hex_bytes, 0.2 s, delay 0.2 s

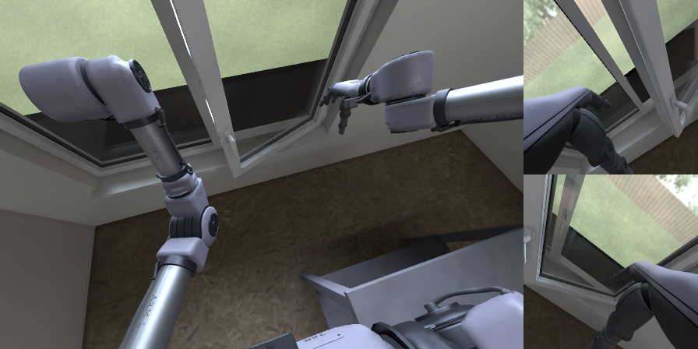R 219 409 391, 0 100 0, -27 0 96, 96, tips 15 -12 123, 26 105 124, 5 106 125, -16 106 122, -40 102 103. L -282 370 316, 0 100 0, 27 0 -96, 96, tips 15 12 123, 26 -105 124, 5 -106 125, -16 -106 122, -40 -102 103. Base. Camera 1591, 0 91 42, 100 0 0

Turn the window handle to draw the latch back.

80080080080080080000080080080080080080080080080080080080080080080080080080080080080000080080080080080080080080080080080080080080080087C95A7BD
